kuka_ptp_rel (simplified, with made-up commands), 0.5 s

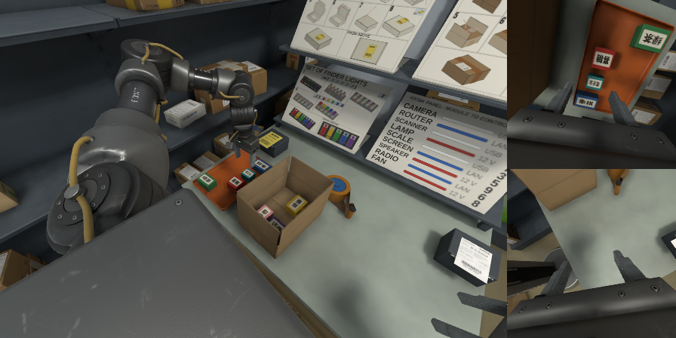R joints 97 46 -102 131 -50 -5 96, 433 -138 235, 12 52 -85, 98 -22 0, 79. L joints 107 66 -125 100 -69 2 -50, 457 514 154, 4 1 -100, -13 99 0, 67. Torso joints 819. Base. Head 49 46. Camera 103 61 696, 46 52 -72, 75 -66 0

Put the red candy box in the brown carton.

R: PTP_REL {A1 0.55, A2 0.08, A3 -0.74, A4 0.17, A5 0.53, A6 -0.01, A7 0.01}
L: PTP_REL {A1 -12.71, A2 2.46, A3 3.51, A4 -1.94, A5 5.95, A6 -4.57, A7 -3.34}
L: GRIP(69.7)
